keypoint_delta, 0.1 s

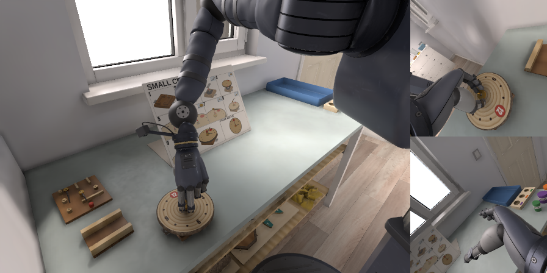R 555 236 799, -93 30 23, 25 3 97, 96, tips 15 -12 123, 21 106 124, 4 106 125, -13 107 122, -28 104 102. L -50 436 394, -1 100 -1, -20 1 98, 20, tips 13 -29 125, 24 -64 126, 6 -64 125, -10 -42 56, -22 -41 51. Base. Camera 497, 0 52 85, 100 0 0

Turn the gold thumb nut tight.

R500500500 L500499499484500502516500501t500504500i500495500m500496500r500500500l501501501
